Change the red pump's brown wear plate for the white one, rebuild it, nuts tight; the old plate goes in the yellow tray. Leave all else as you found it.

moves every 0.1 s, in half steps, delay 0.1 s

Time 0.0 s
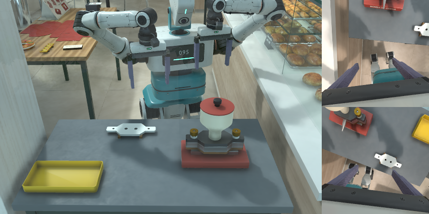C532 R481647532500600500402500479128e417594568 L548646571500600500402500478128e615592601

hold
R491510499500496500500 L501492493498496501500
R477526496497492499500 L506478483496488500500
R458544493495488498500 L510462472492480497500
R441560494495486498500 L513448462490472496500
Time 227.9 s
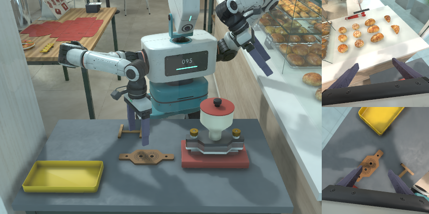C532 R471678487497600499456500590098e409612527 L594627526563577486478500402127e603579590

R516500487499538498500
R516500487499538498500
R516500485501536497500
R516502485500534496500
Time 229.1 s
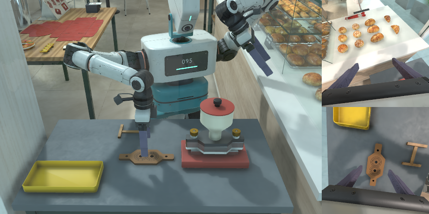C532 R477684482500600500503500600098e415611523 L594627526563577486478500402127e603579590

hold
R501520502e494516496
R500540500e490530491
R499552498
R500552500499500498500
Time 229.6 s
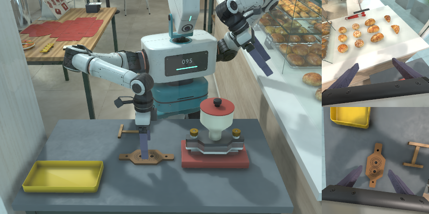C532 R477689482500600500503500600098e415614522 L594627526563577486478500402127e603579590

R500540500
R500526500
R500512500
hold
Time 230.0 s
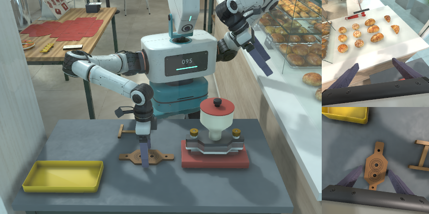C532 R477697482500600500503500600098e414618521 L594627526563577486478500402127e603579590

hold
R500500500500500500469
hold
hold
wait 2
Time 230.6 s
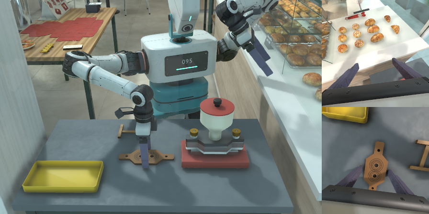C532 R477698482501600500503500600097e414618521 L594627526563577486478500402127e603579590

hold
hold
hold
R500478500
R497454499
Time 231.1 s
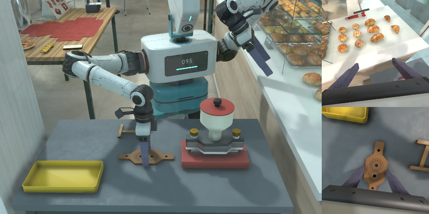C532 R477698482500600500503500600079e414618521 L594627526563577486478500402127e603579590

R483434494
R464428486
R436450476
R414476470e463510526
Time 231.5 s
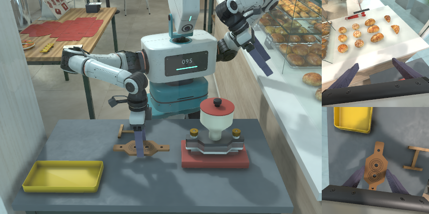C532 R472684480501600500503500600079e411615524 L594627526563577486478500402127e603579590

R402492466e461514527
R401492464
R403492464
R403492464
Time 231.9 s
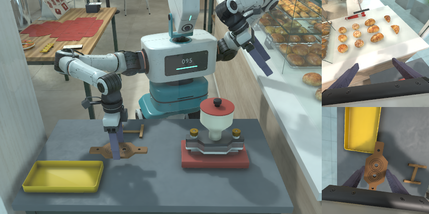C532 R451682472501600500503500600079e403619529 L594627526563577486478500402127e603579590

R401492464
R403492464
R403492464e496500506
R404492466
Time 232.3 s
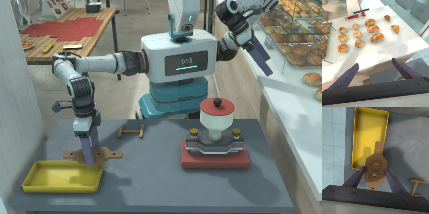C532 R430680464501600500503500600079e399623532 L594627526563577486478500402127e603579590

R409494468
R419500470
R441512477
R465522484
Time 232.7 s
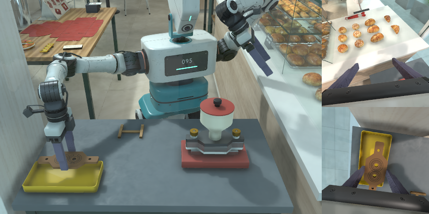C532 R411680458501600500503500600079e399623531 L594627526563577486478500402127e603579590

R484524492
R497518497
R502508499
hold
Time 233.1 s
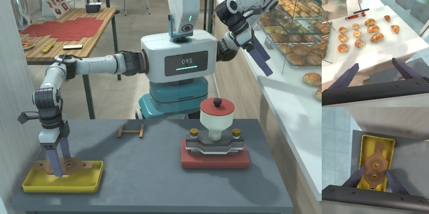C532 R408684456500600500503500600079e400625530 L594627526563577486478500402127e603579590

hold
R500520496500498500500
R500538494
R500548494
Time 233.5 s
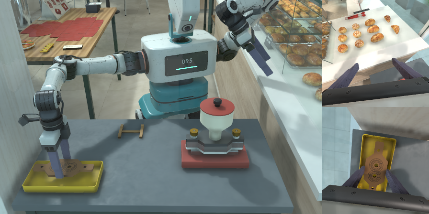C532 R408689455500600500502500600079e400626530 L594627526563577486478500402127e603579590

R501546497e494524500
R500536500e493526499
R498522501500500500510e496512502
R500510500e500500500
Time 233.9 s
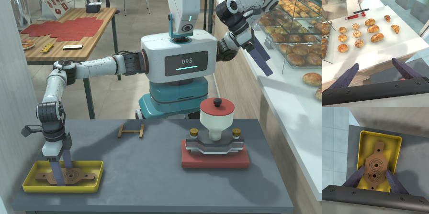C532 R408696455500600500502500600079e399630530 L594627526563577486478500402127e603579590

R502502499e500502500
hold
hold
hold
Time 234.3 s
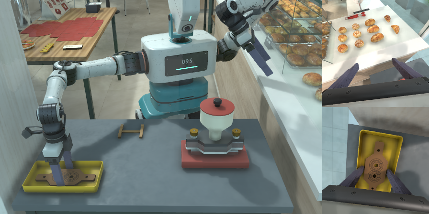C532 R408697455500600500502500600089e399631529 L594627526563577486478500402127e603579590

R500500500
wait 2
R500480500
R500458500
R500432500
R500418500
